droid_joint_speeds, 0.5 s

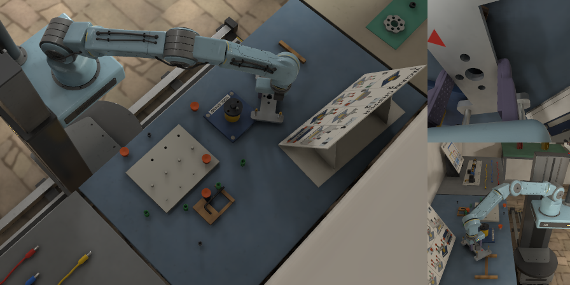R joints 62 68 21 50 -43 76 78, 471 -564 831, 1 -1 -100, 59 -81 1, 51. Torso joints 500. Base. Camera -267 -945 2387, 28 25 -93, 70 -72 2

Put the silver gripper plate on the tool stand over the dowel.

[0.14, -0.21, 0.20, 0.19, -0.16, 0.12, -0.87, 0.42, 0.000, 0.000, 0.000, 0.000]
